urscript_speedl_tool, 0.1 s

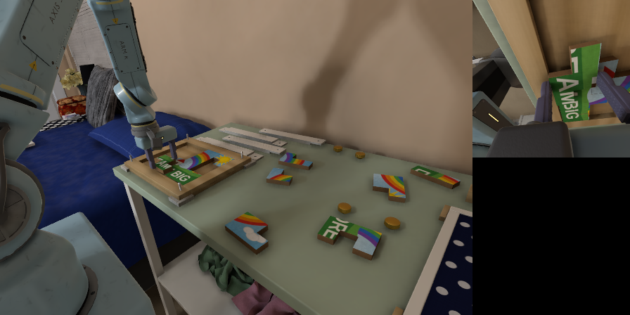R -256 299 647, 0 100 0, 71 0 70, 58. Base. Camera 341, -4 42 91, 100 10 0

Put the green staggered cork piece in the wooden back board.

speedl(in_tool([-0.001, -0.001, 0.022, 0.00, 0.00, 0.00]), a=5)
rq_move(76)
set_base([0.000, 0.000, 0.00])
